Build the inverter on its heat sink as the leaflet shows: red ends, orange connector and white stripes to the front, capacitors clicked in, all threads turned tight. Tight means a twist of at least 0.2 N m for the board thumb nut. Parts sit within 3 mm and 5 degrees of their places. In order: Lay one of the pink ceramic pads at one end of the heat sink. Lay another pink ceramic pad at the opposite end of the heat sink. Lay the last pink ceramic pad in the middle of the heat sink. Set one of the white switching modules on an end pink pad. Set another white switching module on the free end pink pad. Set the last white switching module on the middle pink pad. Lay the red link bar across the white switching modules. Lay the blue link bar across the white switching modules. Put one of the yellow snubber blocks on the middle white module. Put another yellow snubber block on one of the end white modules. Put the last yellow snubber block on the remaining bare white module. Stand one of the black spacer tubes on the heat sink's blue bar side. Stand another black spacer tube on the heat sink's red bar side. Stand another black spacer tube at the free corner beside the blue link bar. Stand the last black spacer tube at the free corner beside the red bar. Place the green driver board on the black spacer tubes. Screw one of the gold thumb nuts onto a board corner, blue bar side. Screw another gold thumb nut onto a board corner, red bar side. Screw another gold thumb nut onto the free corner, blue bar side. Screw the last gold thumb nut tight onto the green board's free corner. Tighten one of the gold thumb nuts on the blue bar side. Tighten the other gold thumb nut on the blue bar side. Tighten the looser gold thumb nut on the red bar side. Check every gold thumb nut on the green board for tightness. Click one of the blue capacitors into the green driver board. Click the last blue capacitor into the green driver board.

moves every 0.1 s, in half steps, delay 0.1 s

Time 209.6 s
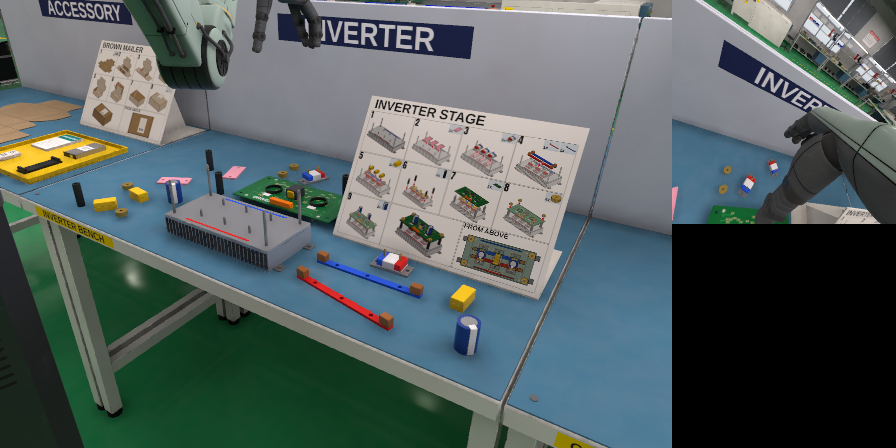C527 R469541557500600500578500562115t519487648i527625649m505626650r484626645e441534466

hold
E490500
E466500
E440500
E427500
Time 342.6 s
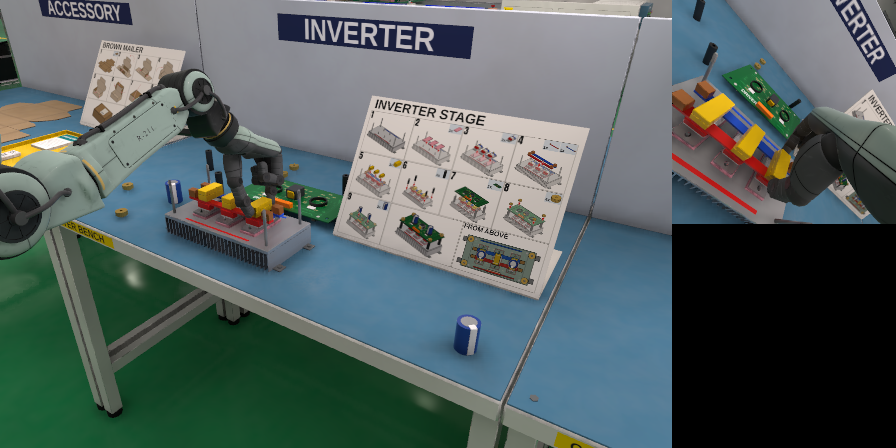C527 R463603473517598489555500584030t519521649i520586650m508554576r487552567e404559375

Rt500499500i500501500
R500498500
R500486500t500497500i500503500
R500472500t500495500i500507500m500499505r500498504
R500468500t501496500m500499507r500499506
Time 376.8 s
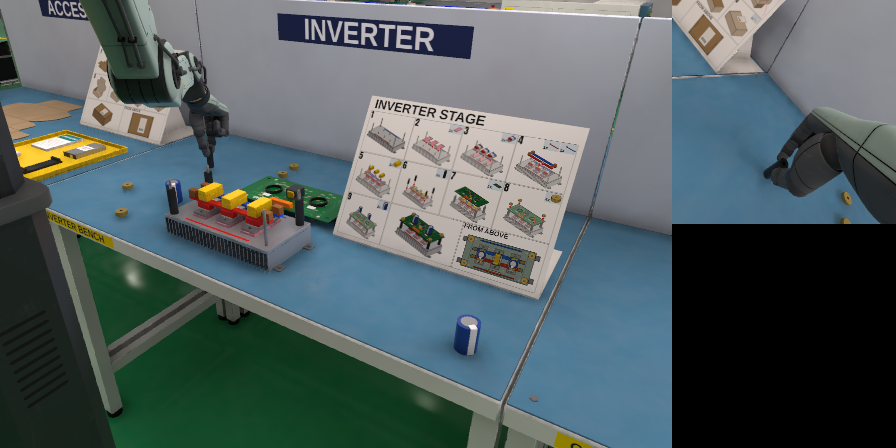C527 R415609575500600500523500597004t520539648i522569650m508553577r487550568e422541460

R553468443500508500500
R564468433500508500500
R571466425498508501500
R576466421497510499500
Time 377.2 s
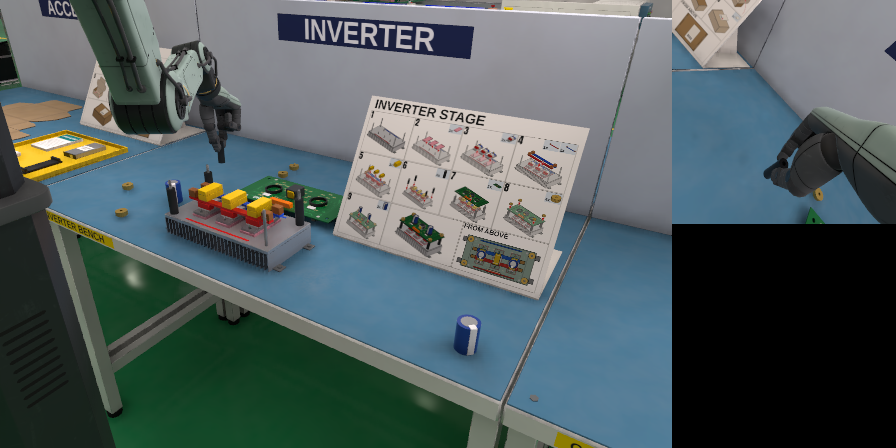C527 R428602561500600501529499596004t520539648i522569650m508554576r487552567e427550444

R577466418497510499500
R577466418498510501500
R577466418498510501500
R577468418497510499500
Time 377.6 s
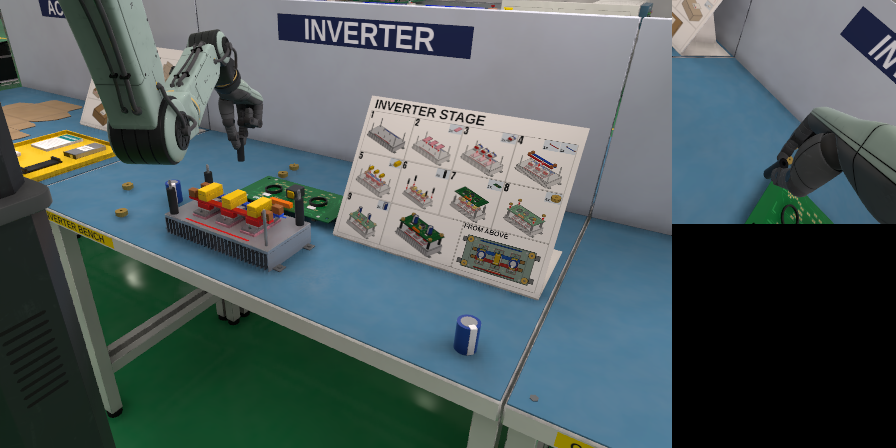C527 R445594543499600501536500593004t520539648i522569650m508554576r487552567e431556429

R580466419499508498500
R578466420499508498500
R574468422497510499500
R568470427497510499500
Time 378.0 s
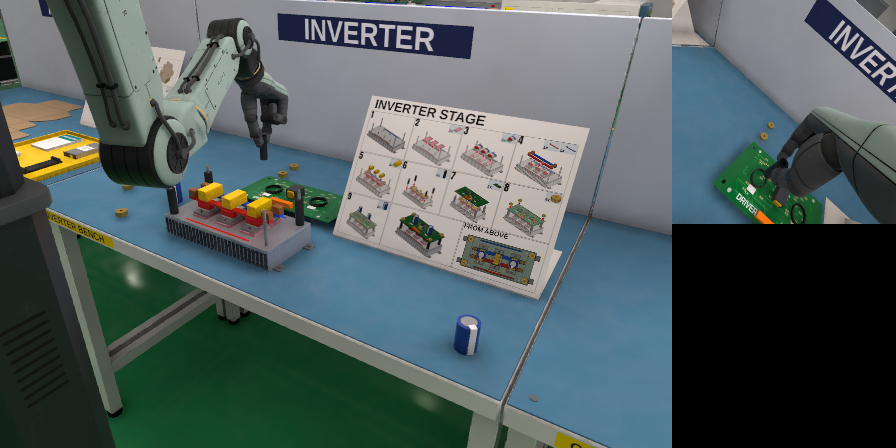C527 R462587525500600501542499591004t520539648i522569650m508554576r487552567e433558417

R559474438497508499500
R546480452497506499500
R532488470
R514496487
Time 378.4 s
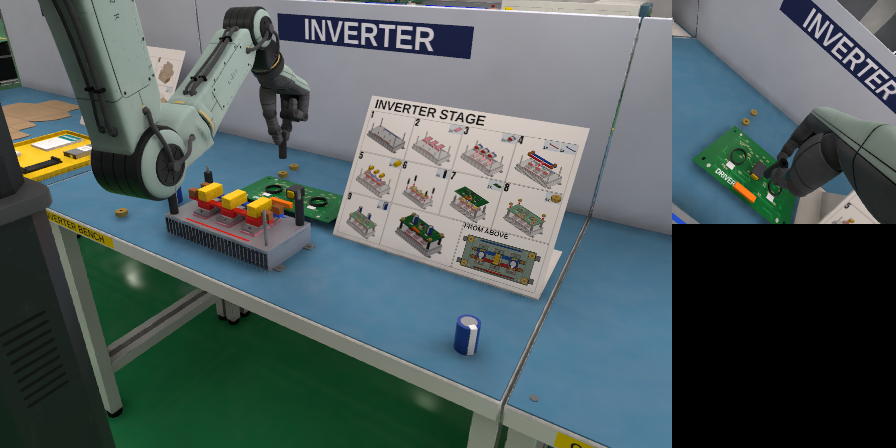C527 R472582515500600500546500589004t520539648i522569650m508554576r487552567e433559412

hold
hold
R500500500
hold
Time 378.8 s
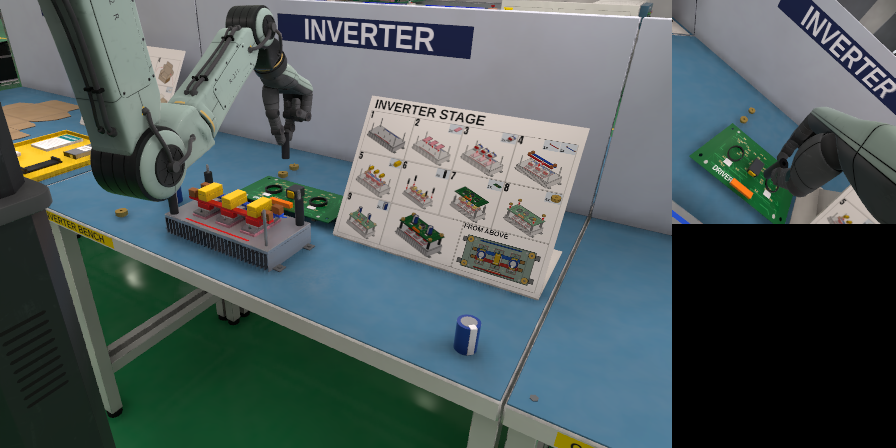C527 R472582514500600500546500589004t520539648i522569650m508554576r487552567e433559412

B494500499
B483500499
B470500499
B460500498
